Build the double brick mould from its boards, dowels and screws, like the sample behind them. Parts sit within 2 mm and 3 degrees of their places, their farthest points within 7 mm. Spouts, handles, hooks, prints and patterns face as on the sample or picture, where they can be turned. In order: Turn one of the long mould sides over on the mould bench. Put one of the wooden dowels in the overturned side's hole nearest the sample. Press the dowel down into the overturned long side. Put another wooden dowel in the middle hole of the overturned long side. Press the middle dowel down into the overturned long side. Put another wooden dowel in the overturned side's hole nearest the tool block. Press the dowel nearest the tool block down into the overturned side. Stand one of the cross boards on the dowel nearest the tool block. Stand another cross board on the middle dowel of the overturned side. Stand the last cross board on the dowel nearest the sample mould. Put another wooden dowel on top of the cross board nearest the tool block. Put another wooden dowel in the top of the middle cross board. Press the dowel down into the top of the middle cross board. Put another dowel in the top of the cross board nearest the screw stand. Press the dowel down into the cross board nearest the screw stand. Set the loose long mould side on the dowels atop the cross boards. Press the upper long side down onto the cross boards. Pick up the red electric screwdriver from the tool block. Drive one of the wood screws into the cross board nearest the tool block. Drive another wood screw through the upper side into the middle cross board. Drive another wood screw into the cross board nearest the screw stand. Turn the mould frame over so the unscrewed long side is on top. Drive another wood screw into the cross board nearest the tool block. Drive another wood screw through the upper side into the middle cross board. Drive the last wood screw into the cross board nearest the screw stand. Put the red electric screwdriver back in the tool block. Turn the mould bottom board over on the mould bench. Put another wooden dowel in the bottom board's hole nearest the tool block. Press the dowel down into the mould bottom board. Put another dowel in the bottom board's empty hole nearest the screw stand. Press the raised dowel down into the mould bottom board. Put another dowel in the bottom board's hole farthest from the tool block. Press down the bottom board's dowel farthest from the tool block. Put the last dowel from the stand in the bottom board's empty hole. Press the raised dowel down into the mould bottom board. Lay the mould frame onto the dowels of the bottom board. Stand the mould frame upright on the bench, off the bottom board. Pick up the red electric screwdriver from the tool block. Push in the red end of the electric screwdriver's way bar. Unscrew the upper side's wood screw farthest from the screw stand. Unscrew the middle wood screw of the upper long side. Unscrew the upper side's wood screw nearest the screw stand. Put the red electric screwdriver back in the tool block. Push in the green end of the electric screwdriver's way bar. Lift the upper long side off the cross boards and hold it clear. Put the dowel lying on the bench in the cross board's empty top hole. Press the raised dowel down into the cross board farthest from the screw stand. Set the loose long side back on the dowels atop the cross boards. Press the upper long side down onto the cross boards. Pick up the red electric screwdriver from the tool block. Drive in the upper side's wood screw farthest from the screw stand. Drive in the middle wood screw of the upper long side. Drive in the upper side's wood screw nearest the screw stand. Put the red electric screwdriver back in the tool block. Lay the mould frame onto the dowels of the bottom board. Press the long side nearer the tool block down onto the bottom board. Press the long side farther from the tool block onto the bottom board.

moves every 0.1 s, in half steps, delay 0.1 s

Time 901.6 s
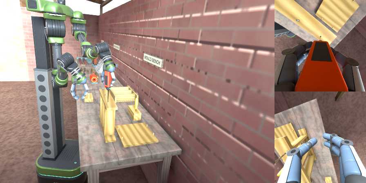C519 R416603505506599489401504486016t500483646i512516647m488516647e359599568 L456585530500600502576501435035t500527645i512474646m488475646e401545614

hold
L496522502
L496522502
hold
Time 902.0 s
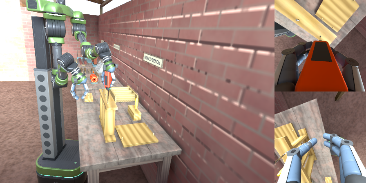C519 R416603505506599489401504486016t500483646i512516647m488516647e359599568 L456586530500600502576501435035t500527645i512474646m488475646e401545614

L496522504
hold
L498522504
hold
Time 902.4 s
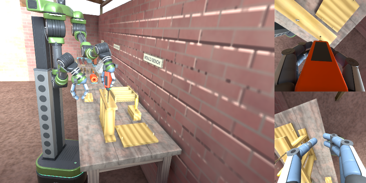C519 R416603505506599489401504486016t500483646i512516647m488516647e359599568 L456586530500600502576501435035t500527645i512474646m488475646e401545614

hold
hold
hold
hold
